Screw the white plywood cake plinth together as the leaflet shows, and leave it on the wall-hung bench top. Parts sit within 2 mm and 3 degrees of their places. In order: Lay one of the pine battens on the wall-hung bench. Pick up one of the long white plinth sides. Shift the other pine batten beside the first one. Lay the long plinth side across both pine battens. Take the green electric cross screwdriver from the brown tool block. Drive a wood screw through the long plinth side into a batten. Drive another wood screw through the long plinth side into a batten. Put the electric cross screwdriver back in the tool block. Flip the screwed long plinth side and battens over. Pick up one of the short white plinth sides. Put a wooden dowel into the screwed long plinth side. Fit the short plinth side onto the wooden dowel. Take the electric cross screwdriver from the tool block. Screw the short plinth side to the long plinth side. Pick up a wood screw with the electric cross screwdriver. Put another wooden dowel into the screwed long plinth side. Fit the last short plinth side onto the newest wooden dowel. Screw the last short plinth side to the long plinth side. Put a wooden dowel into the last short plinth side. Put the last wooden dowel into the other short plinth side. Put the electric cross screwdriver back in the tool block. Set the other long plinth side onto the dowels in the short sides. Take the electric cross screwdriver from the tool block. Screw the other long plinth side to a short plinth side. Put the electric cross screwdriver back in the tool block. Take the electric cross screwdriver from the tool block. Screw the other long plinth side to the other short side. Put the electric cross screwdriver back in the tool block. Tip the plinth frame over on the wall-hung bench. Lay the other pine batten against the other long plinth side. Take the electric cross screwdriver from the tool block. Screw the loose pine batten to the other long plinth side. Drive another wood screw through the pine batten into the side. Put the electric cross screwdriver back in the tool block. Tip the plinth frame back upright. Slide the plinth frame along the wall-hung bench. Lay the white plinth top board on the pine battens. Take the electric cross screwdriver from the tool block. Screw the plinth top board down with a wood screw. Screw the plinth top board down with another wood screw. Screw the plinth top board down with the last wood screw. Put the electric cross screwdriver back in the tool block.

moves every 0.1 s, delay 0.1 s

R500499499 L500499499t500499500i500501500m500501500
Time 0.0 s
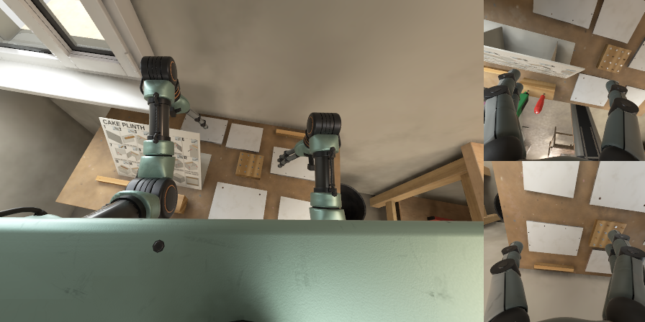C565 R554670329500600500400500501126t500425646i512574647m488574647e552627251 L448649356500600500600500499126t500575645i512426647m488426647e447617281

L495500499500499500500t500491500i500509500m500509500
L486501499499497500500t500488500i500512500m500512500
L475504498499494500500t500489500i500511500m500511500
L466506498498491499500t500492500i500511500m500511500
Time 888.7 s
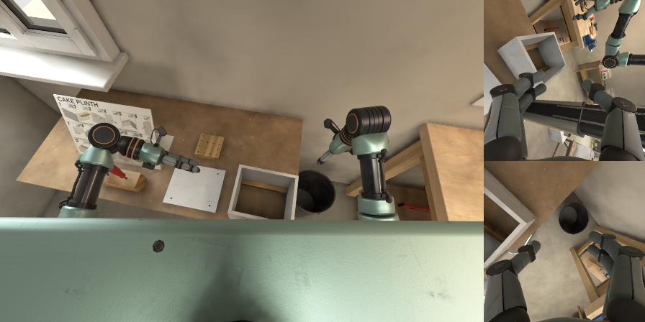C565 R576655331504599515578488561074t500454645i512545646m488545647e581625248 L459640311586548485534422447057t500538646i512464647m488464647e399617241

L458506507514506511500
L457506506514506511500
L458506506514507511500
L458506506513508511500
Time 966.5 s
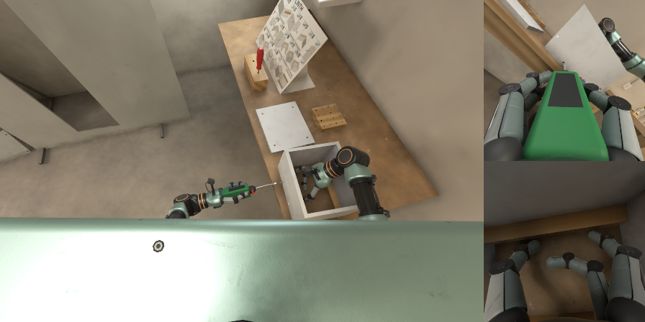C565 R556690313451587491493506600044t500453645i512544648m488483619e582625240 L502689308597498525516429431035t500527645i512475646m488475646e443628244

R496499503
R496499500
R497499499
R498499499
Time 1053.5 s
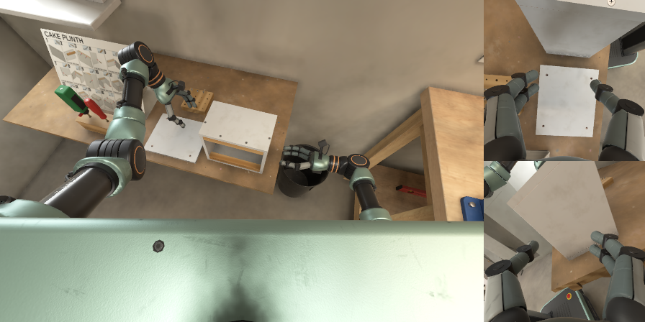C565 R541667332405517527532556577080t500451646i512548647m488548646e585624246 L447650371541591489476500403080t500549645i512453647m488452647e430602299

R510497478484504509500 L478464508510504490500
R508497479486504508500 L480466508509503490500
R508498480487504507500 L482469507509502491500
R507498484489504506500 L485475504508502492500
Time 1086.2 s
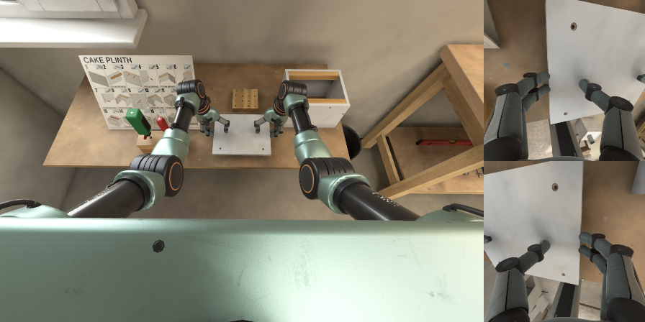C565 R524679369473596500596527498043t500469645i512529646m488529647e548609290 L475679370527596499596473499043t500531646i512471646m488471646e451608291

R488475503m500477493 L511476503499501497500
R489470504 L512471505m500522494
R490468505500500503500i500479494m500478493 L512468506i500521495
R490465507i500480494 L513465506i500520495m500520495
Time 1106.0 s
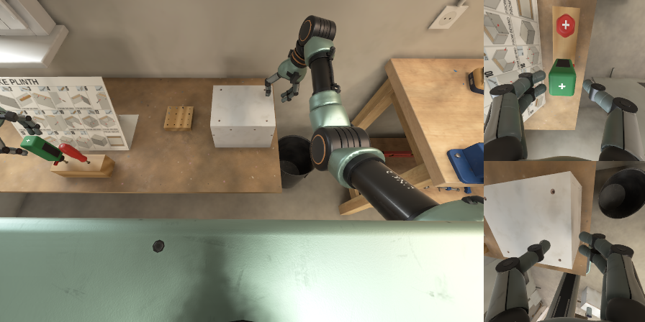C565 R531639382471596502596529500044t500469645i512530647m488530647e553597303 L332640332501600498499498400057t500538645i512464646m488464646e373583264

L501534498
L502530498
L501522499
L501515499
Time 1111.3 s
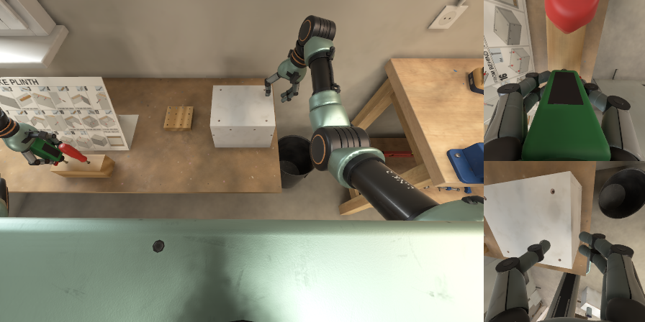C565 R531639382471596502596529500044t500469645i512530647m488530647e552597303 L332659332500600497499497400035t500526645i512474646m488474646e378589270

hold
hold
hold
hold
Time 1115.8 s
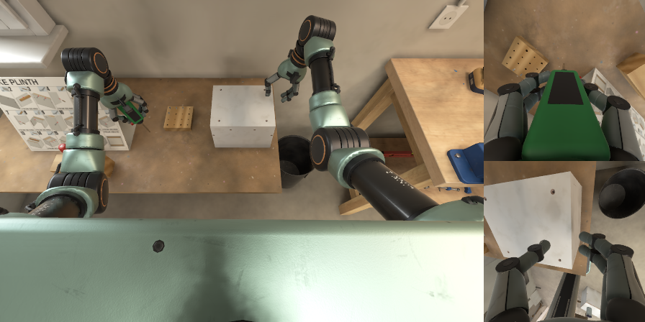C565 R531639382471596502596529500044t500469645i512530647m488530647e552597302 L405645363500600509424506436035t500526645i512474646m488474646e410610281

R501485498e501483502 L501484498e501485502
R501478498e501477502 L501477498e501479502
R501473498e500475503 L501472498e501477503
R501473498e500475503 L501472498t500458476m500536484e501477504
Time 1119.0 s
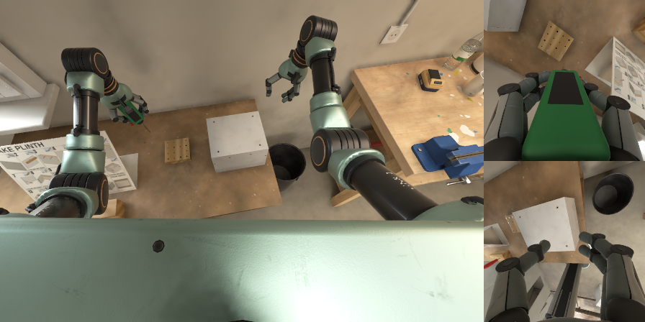C565 R531639382470595502595530500044t500469645i512530647m488530647e551597304 L404644363499600510424506436035t500526645i512474646m488474646e408610282

hold
hold
hold
hold
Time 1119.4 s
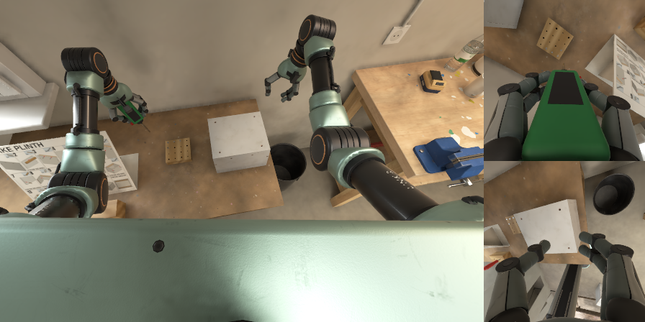C565 R531639382471596501596529500044t500469645i512530647m488530647e553597301 L405645362500600509424506436035t500526645i512474646m488474646e411609280

L503505499
L503515503499500500500
L506526506497500500500
L508531508497500500500
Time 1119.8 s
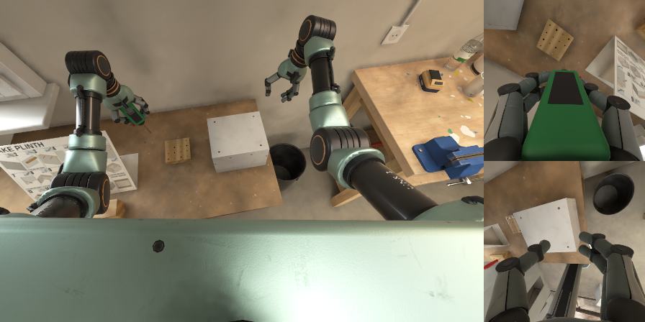C565 R531639382471596502596529500044t500469645i512530647m488530647e552597303 L405648363500600509424506436035t500526645i512474646m488474646e411610281

L510535507497500501500
L510535506498500501500
L509530504498500500500
L507523504499500500500
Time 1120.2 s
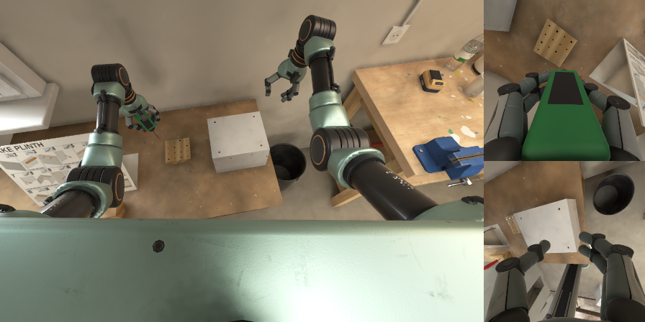C565 R531639382471596502596529500044t500469645i512530647m488530647e552597302 L409666367499600503424502435035t500526645i512474646m488474646e419610286

L504516503499500501500
L503510501
L502503500
hold
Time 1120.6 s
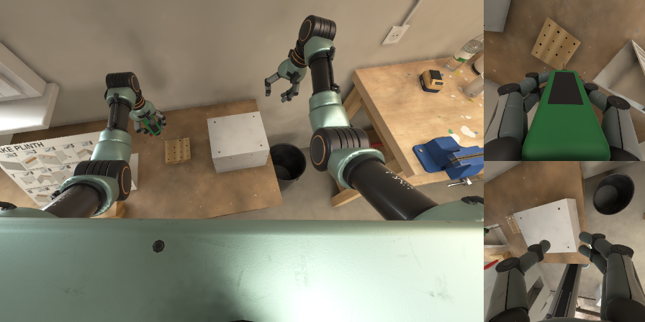C565 R531639382471596502596529500044t500469645i512530647m488530647e552597302 L410672368499600501424500435035t500526645i512474646m488474646e422609288

L501497498
hold
hold
L500501499
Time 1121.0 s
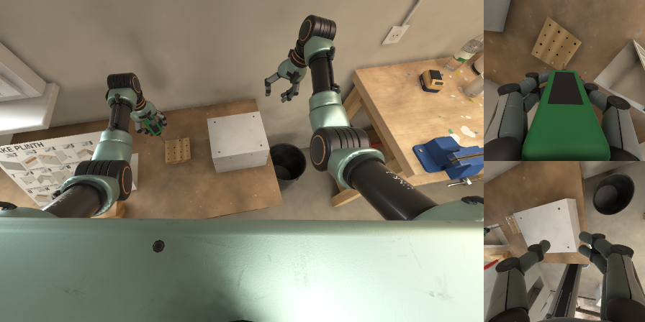C565 R531639382471596502596529500044t500469645i512530647m488530647e552597302 L410673368499600502424500435035t500526645i512474646m488474646e422609288

L500505499
L501509499499500500500
L501512499
L500511499
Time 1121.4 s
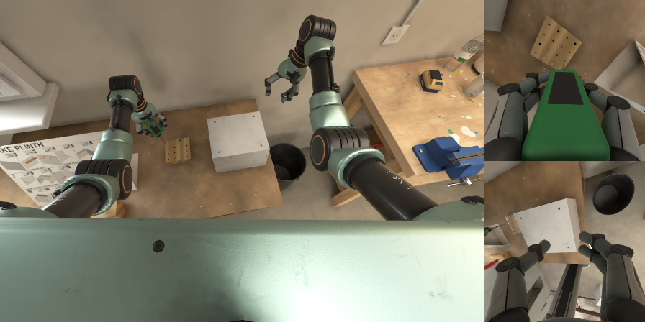C565 R531639382471596502596529500044t500469645i512530647m488530647e552597302 L410676368499600501424500435035t500526645i512474646m488474646e422608289

L500508498500500500500
L501505498
L501503498
hold
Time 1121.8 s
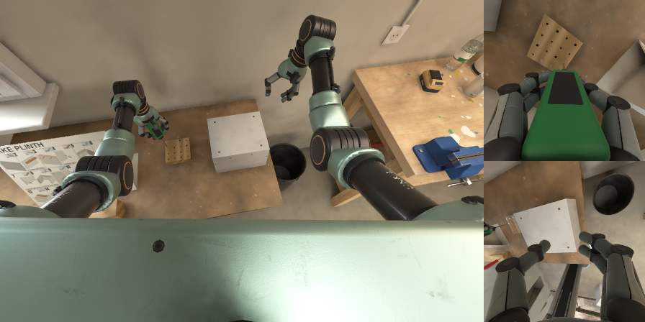C565 R531639382471596502596529500044t500469645i512530647m488530647e552597302 L410681368499600500424499435035t500526645i512474646m488474646e423607290

L501498499
hold
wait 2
L500498498
L500499498
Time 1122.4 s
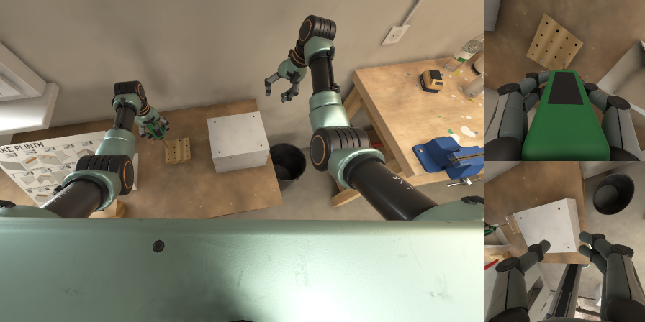C565 R531639382471596501596529500044t500469645i512530647m488530647e552597302 L410682369499600500424499435035t500526645i512474646m488474646e423607291

L501500498
L501500499500501500500
L501500499500508500500
L501500498500515501500
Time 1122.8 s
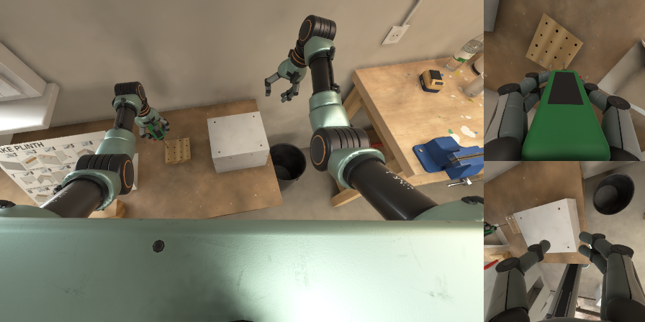C565 R531639382471596502596529500044t500469645i512530647m488530647e552597302 L410682369499600500423499437035t500526645i512474646m488474646e423607291

L501500498500519500500
L500499498500520500500
R500499499 L500500498500519500500
L500500498500519500500
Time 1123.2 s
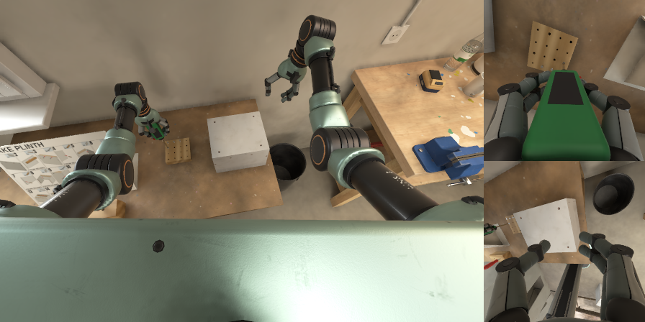C565 R531639382471596502596529500044t500469645i512530647m488530647e552597302 L410682369499600500408499460035t500526645i512474646m488474646e423607291

L500499498500519500500
L500499498500519500500
L500499498500519500500
L500498498500519500500
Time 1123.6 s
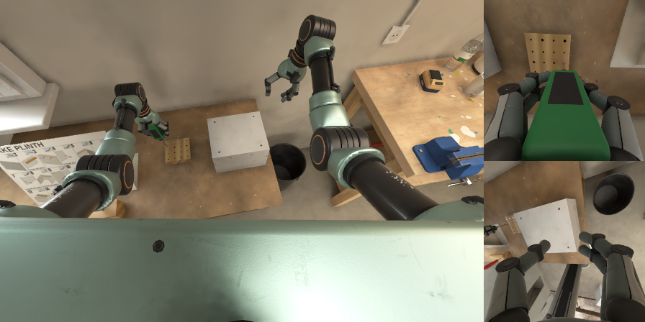C565 R531639382471596502596529500044t500469645i512530647m488530647e552597302 L410683369499600500401499487035t500526645i512474646m488474646e423607291

L500498498500520500500
L500498498500519500500
L501499498500519500500
L501499499500519500500
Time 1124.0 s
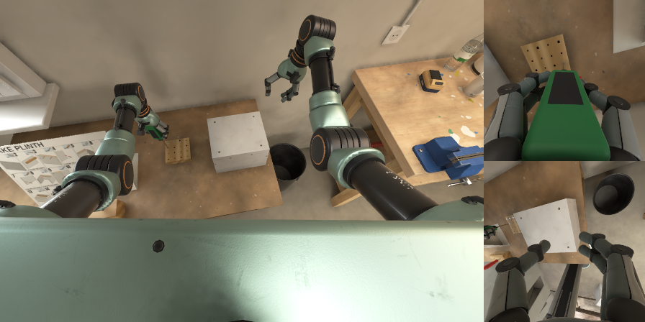C565 R531639382471596502596529500044t500469645i512530647m488530647e552597302 L409683368499600501401499516035t500526645i512474646m488474646e423607291

L501499499500519500500
L500500498500519500500
L500499498500519500500
L500499498500519500500
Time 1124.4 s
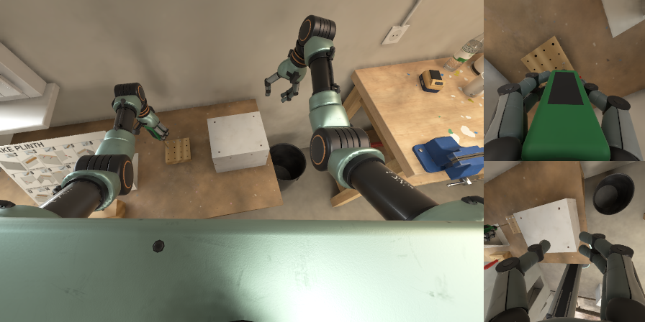C565 R531639382471596502596529500044t500469645i512530647m488530647e552597302 L409683369499600501411499547035t500526645i512474646m488474646e423607291

L500500499500519500500
L500500498500518500500
L501499498500511500500
L501500498500504500500
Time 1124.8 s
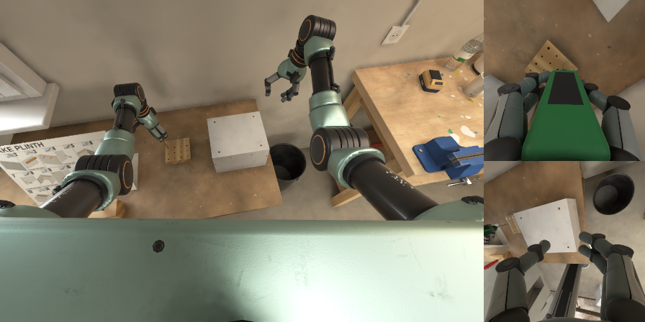C565 R531639382471596502596529500044t500469645i512530647m488530647e552597302 L409683369499600501424499565035t500526645i512474646m488474646e422607291

hold
hold
hold
hold
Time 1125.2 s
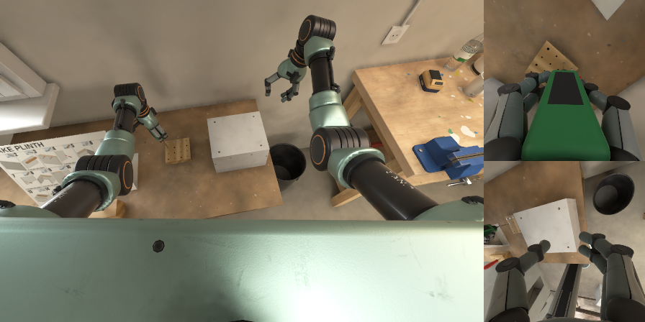C565 R531639382471596502596529500044t500469645i512530647m488530647e552597302 L409683369499600501425499567035t500526645i512474646m488474646e423607291

hold
hold
hold
hold
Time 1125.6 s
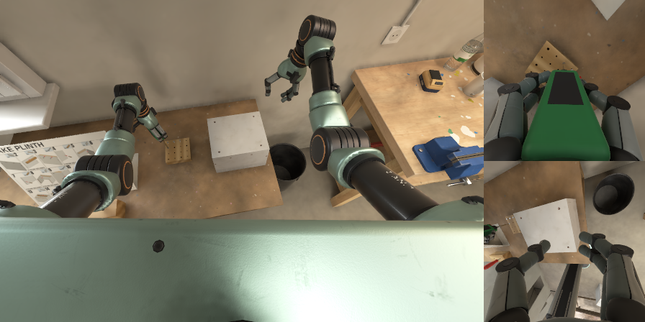C565 R531639382471596502596529500044t500469645i512530647m488530647e552597302 L409683369499600501425499567035t500526645i512474646m488474646e423607291

hold
hold
hold
L500496499
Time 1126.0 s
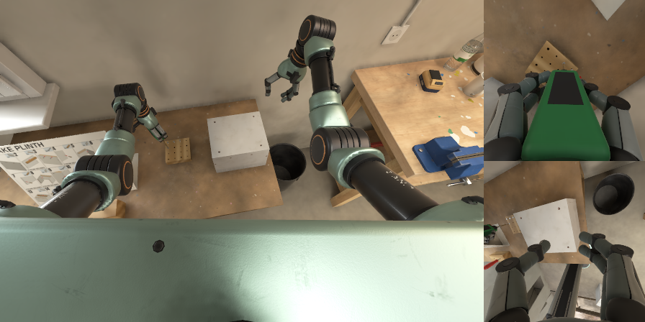C565 R531639382471596502596529500044t500469645i512530647m488530647e552597302 L409683369499600501425499567035t500526645i512474646m488474646e423607291

L500493499
L500487499
L500483499
L500480499
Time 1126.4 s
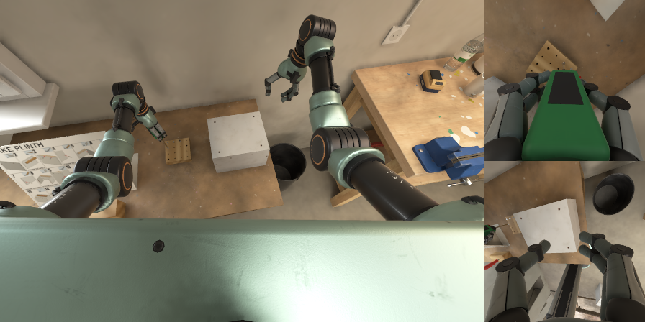C565 R531639382471596501596529500044t500469645i512530647m488530647e553597302 L409680368499600501425499566035t500526645i512474646m488474646e423608290

L500480499
L500483499
L500487499
L501490499
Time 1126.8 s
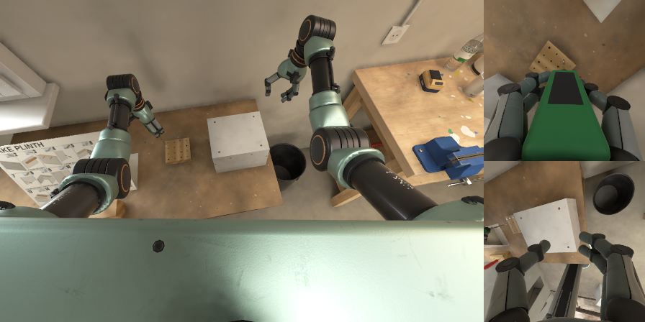C565 R531639382471596501596529500044t500469645i512530647m488530647e552597302 L409674369499600501425499566035t500526645i512474646m488474646e421608289

L501493499
L501495499
hold
hold
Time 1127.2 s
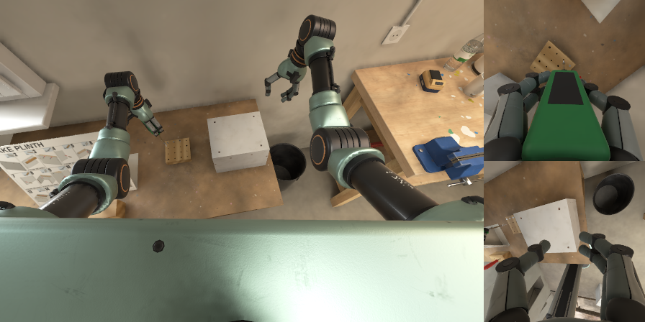C565 R531639382471596502596529500044t500469645i512530647m488530647e552597302 L409672369499600501425499566035t500526645i512474646m488474646e421608289

hold
R500502495502498500500t500505500i500494500m500494500 L505491501500502500500
R499505492505495501500 L509484504500504500500
R498508488507493502500t500505500 L515476508500507500500
R498510485509491502500t500505500i500495500m500494500 L519471510500508500500
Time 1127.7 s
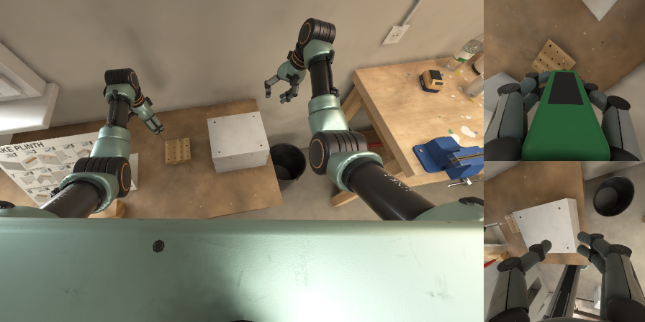C565 R531640381470595504595530504037t500473645i512526647m488527647e552599300 L411669370499600501427499568035t500526645i512474646m488474646e422608290

R497513481511488502500t500504499i500496499m500496499 L524464513500510500500
R496515480513487502500t500516495i500487496m500487496 L526460514500511500500t500458477m500536483
R496516480513486502500t500504499i500496499m500496499 L526459515500512500500
R495516479513486503500t500512496i500490497m500490497 L527460515500512500500
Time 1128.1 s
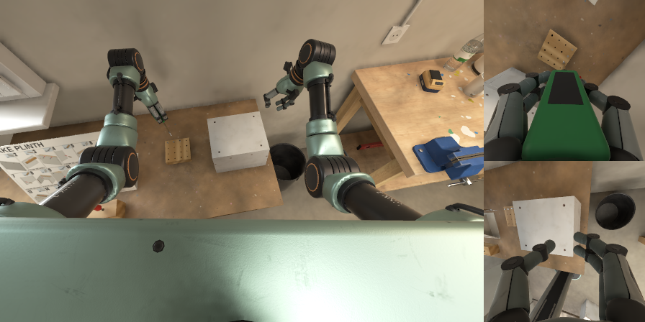C565 R528647373466593515592530527017t500483643i512517645m488517645e551613285 L421654376500600501439499579035t500526645i512474646m488474646e429602297

R495516480513486503500t500493503i500505502m500505502 L528461515500511500500
R496516480513487503500 L529462513500510500500
R496515481513487502500 L534469510500504500500
R496516480513487502500 L540477507500497500500
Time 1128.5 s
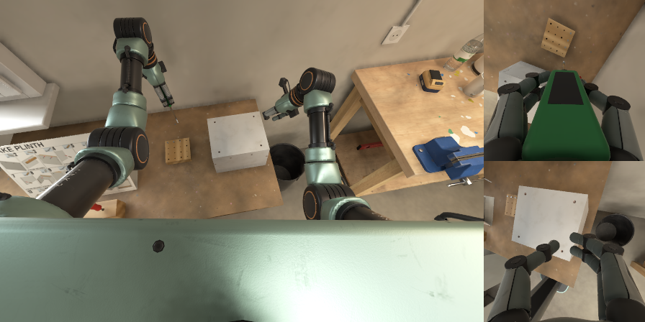C565 R526653367459588523584527547019t500482645i512518646m488518646e551619275 L431640382500600501451499587035t500526645i512474646m488474646e434596303

R496516480513487503500 L540489502500490500500
R496516480513486503500 L539498499500486500500
R496515481513487503500 L537503497500485500500
R496514482512488502500 L534504496501485500500
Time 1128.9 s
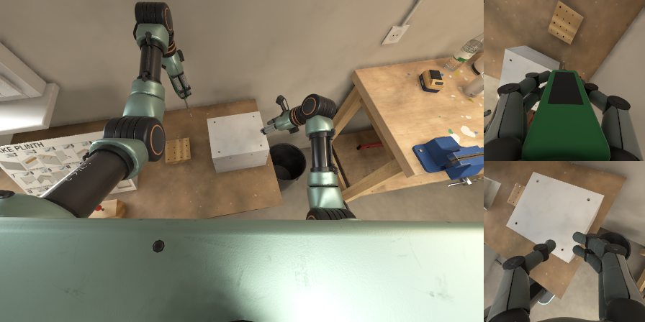C565 R524660359451582531572518567026t500478646i512521646m488521647e552624262 L447635385499600500441499581035t500526645i512474646m488474646e445593306

R496513484511489502500 L530503496501486500500
R496511486509490502500 L526502497500488499500
R497510488508491502500 L523502497500490499500
R497508490507493501500 L519501497500491500500
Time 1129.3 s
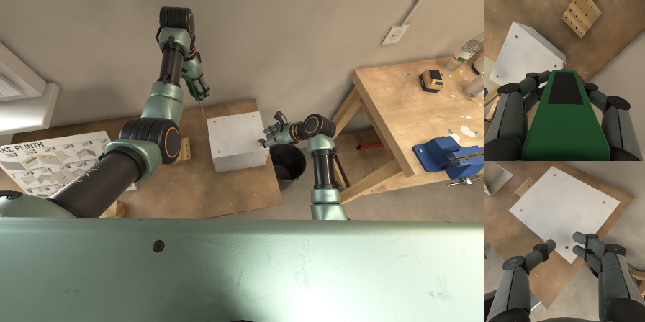C565 R522666353443575534559508580026t500478646i512521646m488521647e555627253 L460637384500600501426499567035t500526645i512474646m488474646e452593305

R498507491506494501500 L516501497500493500500
R498505492505495501500 L513500498500494500500
R499503494503497501500 L509499498500496500500
R499501496502498501500 L505498498500497500500
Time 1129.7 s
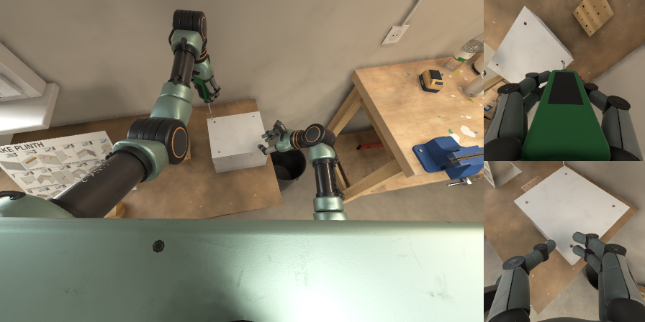C565 R521669349439571535551501586026t500478646i512521646m488521647e556627249 L468639384500600500419499559035t500526645i512474646m488474646e457592305

R499500497 L502498498
hold
hold
hold
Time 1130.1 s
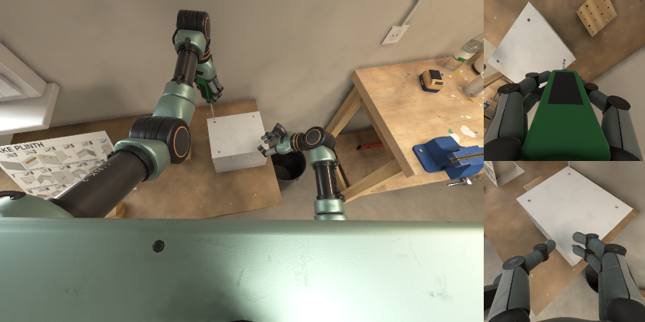C565 R521670349437570535549500587026t500478646i512521646m488521647e557627248 L469639384499600500417499556035t500526645i512474646m488474646e458592305

hold
hold
L499498498
L498498498
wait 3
L500499499
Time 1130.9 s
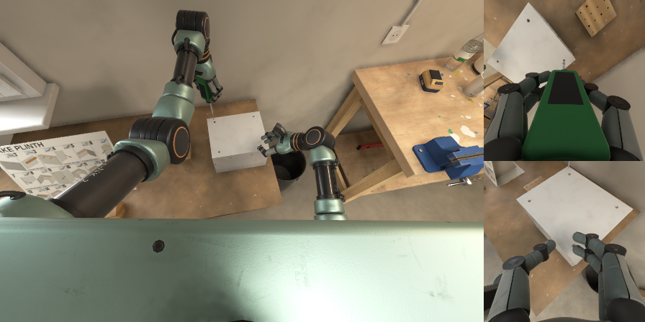C565 R521670349437570535549500587026t500478646i512521646m488521647e557627248 L469639383500600500418500557035t500526645i512474646m488474646e457592305

L500501499
L500501500
L499501500
L499501499501500501500
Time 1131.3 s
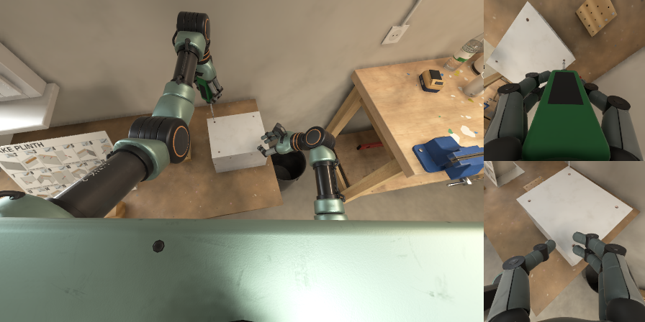C565 R521670349437570535549500587026t500478646i512521646m488521647e557627248 L469640384499600500418500557035t500526645i512474646m488474646e457591305

hold
L501499498
hold
hold
